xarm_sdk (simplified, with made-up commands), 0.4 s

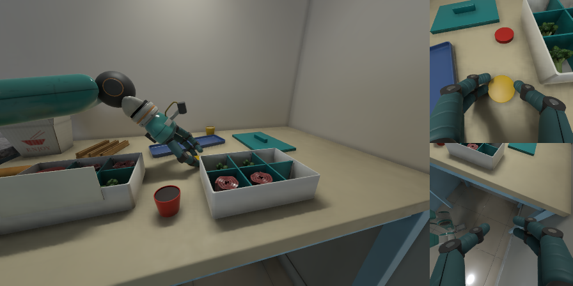R 404 -235 96, 33 56 -76, 93 -34 15, 39, tips 0 -29 146, 12 27 146, -12 28 147. L 474 289 20, 50 -46 -73, -77 -63 -12, 41, tips 0 30 145, 12 -26 146, -12 -30 147. Base. Head 32 20. Camera 187 49 195, 80 49 -35, 53 -85 0
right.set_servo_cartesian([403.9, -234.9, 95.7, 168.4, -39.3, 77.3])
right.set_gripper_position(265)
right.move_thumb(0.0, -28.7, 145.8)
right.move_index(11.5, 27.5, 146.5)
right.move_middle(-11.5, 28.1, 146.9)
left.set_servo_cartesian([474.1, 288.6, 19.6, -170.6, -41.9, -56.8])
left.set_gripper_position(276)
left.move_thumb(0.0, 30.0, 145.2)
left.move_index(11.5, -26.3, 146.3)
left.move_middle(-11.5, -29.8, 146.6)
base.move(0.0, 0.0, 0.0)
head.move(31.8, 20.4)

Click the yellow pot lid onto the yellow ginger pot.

right.set_servo_cartesian([404.0, -234.8, 95.8, 168.4, -39.3, 77.3])
right.set_gripper_position(267)
right.move_thumb(0.0, -28.7, 145.0)
right.move_index(11.5, 27.3, 146.4)
right.move_middle(-11.5, 28.4, 146.1)
left.set_servo_cartesian([473.0, 289.9, 49.1, -170.8, -41.7, -56.6])
left.set_gripper_position(224)
left.move_thumb(0.0, 25.7, 144.5)
left.move_index(11.5, -25.4, 146.3)
left.move_middle(-11.5, -23.9, 145.8)
base.move(-0.1, 0.1, 0.0)
